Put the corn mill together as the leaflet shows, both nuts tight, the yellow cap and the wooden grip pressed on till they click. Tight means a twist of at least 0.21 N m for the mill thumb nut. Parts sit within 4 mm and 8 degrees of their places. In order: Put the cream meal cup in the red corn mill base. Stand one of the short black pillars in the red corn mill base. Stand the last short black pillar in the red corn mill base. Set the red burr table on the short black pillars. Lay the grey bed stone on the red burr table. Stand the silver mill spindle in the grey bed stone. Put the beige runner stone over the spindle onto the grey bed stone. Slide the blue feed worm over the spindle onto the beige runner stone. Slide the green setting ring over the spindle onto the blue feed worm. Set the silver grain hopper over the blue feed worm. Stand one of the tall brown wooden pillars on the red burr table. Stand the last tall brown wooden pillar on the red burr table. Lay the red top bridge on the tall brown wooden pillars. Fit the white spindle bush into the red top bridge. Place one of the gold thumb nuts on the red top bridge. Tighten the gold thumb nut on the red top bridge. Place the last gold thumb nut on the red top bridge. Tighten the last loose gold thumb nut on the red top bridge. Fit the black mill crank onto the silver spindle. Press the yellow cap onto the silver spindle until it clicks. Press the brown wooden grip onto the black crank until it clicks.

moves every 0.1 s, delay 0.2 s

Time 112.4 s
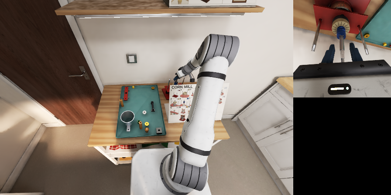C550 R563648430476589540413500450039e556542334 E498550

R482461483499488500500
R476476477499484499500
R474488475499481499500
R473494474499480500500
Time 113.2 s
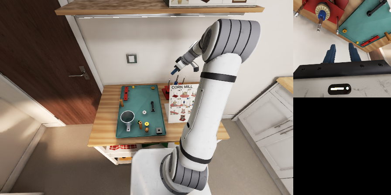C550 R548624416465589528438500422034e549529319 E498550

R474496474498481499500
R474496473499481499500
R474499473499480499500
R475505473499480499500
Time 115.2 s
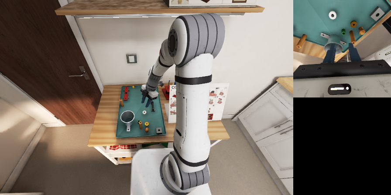C550 R496651360474593475567499426034e525526315 E498550

R482541481501486500500
R489546488500491500500
R495545496500496500500
R499536499
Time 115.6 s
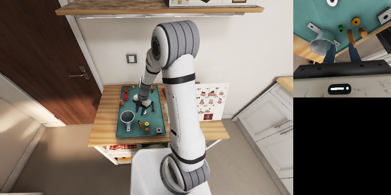C550 R487665351482594471584499445034e516531321 E498550

R500525500
R500512500
hold
hold
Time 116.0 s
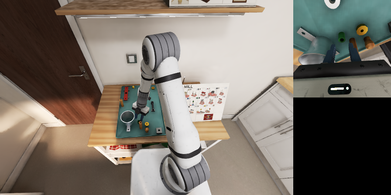C550 R486680349483594470586499448034e510541331 E498550

R501500499
R501501499
R500508500
R500516500
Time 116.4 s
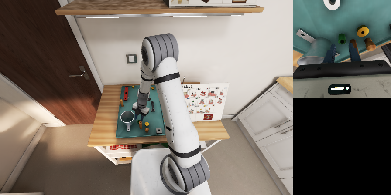C550 R485681349483594470586499448034e510541332 E498550

R500518500
R500514500
R500507499
hold
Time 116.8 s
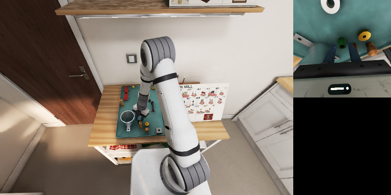C550 R486687349483594470586499448034e509545335 E498550

hold
R500500500500500500466
hold
hold
R500499500
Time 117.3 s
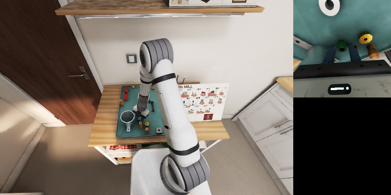C550 R486689349483594470586499448034e508546336 E498550

hold
hold
R500500500
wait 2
R500490500
R500478500
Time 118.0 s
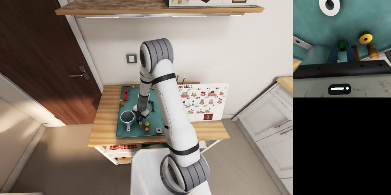C550 R485689349483594470586499448021e508546336 E498550

R500464499
R501456500
R506451505500502500500
R512450512500504500500
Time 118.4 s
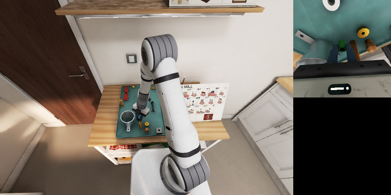C550 R485680349483594470585500448021e510540331 E498550

R521456521500508500500
R529463528499511500500
R534467532499513500500
R535468533500513500500
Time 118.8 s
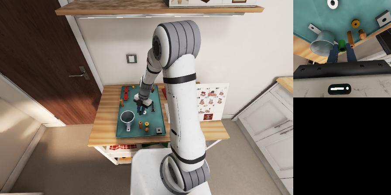C550 R490660354481594472582500443021e519529319 E498550

R534469532500513500500
R534469533500513499500
R534469533500513499500
R534469533500513500500
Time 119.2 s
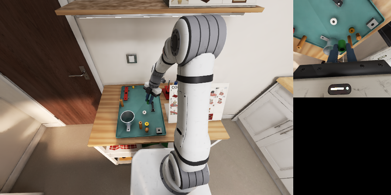C550 R505646368475594476570500428021e529526316 E498550

R534469533500513500500
R535470534500513500500
R536474534500513500500
R537479535500514500500
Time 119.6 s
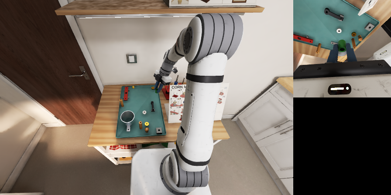C550 R519633382471594481554500416021e536526316 E498550

R539490537500515499500
R540500539500515499500
R541506540501515500500
R542506540501516500500
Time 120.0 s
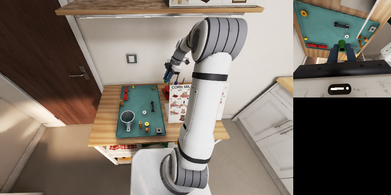C550 R535624397468594487536499407021e543529322 E498550

R542506539501516500500
R541506539500516500500
R539507537500515500500
R535508533501513500500
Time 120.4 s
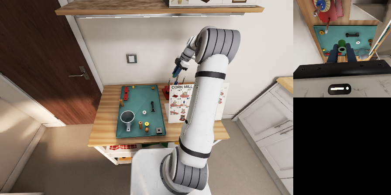C550 R552627414466594494514499401021e552539332 E498550

R525509524501510499500
R514510515501506499500
R505507507
hold
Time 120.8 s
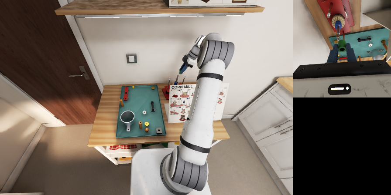C550 R567630427465594501495499400021e560550341 E498550

hold
hold
R500500500
hold
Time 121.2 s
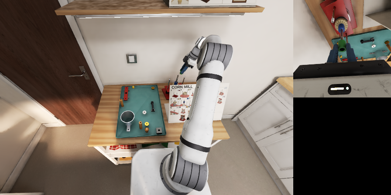C550 R568632429466594502493500400021e561552343 E498550

R496500500
R487501501
R484502501
R490502501
R497503500
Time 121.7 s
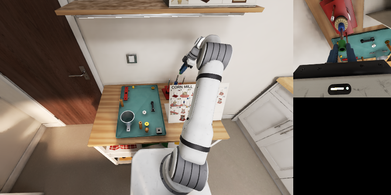C550 R566632429466594502493500400021e560552343 E498550

R500503500
R499504500
R500506500
R500511499
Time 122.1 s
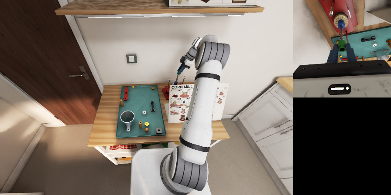C550 R564633429466594502493500400021e559551343 E498550

R500518500
R500519500
R500516500
R500510499
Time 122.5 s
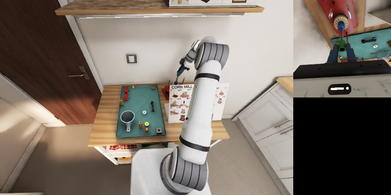C550 R563638430466594502493500400021e559553344 E498550

R500507499
R500505500
hold
hold
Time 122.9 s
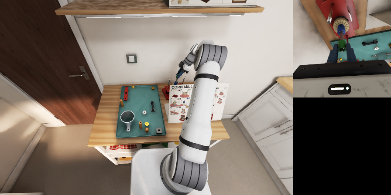C550 R563643429466594502493500400021e559554345 E498550

hold
hold
R500509500
R500519500
R500523499
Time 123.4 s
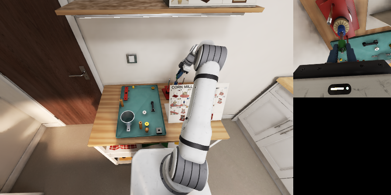C550 R563644429466594502493500400021e559555345 E498550

R500520500
R500514500
R500509500500501500514
R500505500500500500513
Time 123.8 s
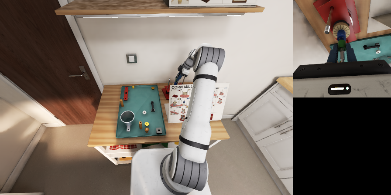C550 R563652429466594502493499400021e560558347 E498550

R500501499500500500500
hold
R500499500
hold
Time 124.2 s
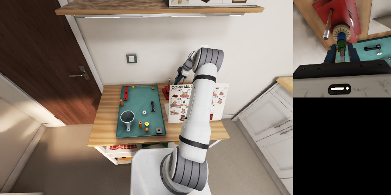C550 R563655429466594502493499400034e560559348 E498550

hold
hold
R500489499
R500477500
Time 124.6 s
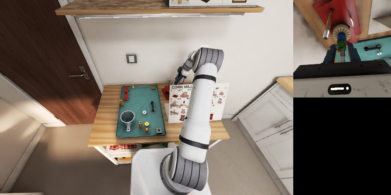C550 R563655429466594502493499400034e560559348 E498550

R500464500
R499456499500499500540
R495450495500497500540
R488449490500494499540
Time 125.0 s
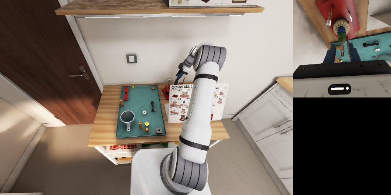C550 R563644429466594502493500400034e559556346 E498550

R476458481500489498540
R467470473500484497540
R463479468500481496540
R462482468500480496538
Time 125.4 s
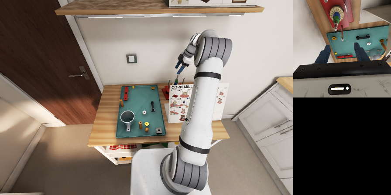C550 R556625424468595498505500400068e555546339 E498550

R462484468500480496500
R461486469501481496500
R461491469501481496500
R462496468501481497500
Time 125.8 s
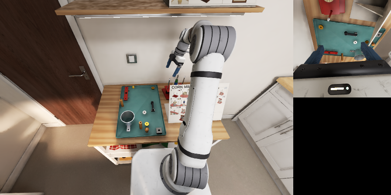C550 R540618410475597491533500406104e545535329 E498550

R462501469501481497500
R462506470502481497500
R462515470502481497500
R463524469502481497500
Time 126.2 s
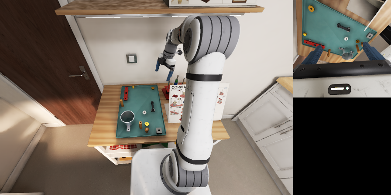C550 R524617397484598488558499419110e536527318 E498550

R463530470502481498500
R463531471503481498500
R462530471503481498500
R462530471503481498500
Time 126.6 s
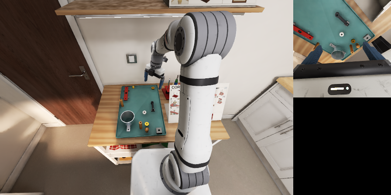C550 R508628384491599488578499438110e529524312 E498550

R463531471503481499500
R463531471503482499500
R462530471504482499500
R462530471504481499500
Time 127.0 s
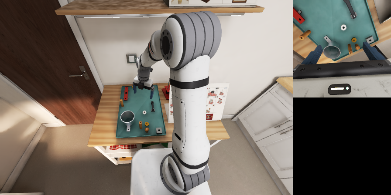C550 R492641372497600491593499462110e521524310 E498550

R462531471504481500500
R463531473503482500500
R466532475503484500500
R471533478503486500500
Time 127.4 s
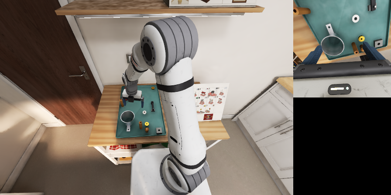C550 R476654360500600496599499489110e511526309 E498550

R482529486502491501500
R492522494
R499512499500499501500
R500504500
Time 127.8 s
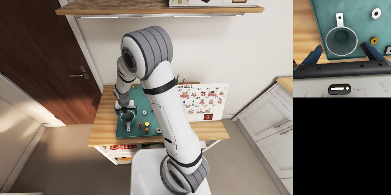C550 R467667352501600500600499506110e500531311 E498550

hold
hold
R500507500
R500515500
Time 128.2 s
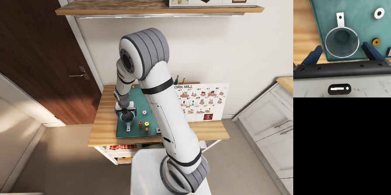C550 R466669352500600500600500507110e499533313 E498550

R500517500
R500512500
R500506499
R500502499
